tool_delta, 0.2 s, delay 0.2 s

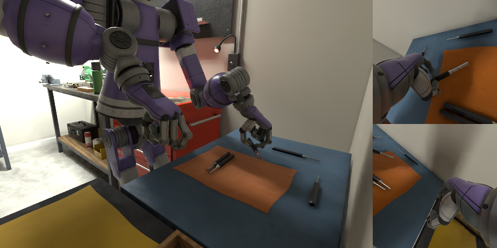R -44 169 388, 0 100 -1, 84 -1 -55, 26, tips 16 18 107, 16 76 107, 6 43 75, -10 40 66. L 218 253 600, -16 99 0, -99 -16 -1, 1, tips 18 -34 106, 21 -56 108, 6 -45 63, -10 -42 56. Base. Camera 1156, 0 28 96, 100 -1 0

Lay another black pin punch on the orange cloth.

R500500500500500500501t500500501i500500500m500500500r500500499 L524546507486490547499t501492496i500509495m500500500r500501501 B500500500
